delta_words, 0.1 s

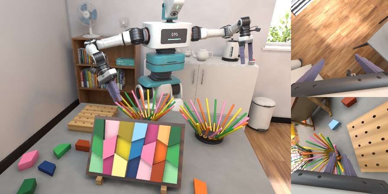R -149 461 1037, 42 85 -32, -66 53 53, 28. L 708 307 1387, 18 97 -19, -72 0 -70, 128. Base. Camera 598, 1 39 92, 100 -1 0

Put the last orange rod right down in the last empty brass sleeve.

R left 26 up 34 near 1 tipaway 0 L right 0 B500500500
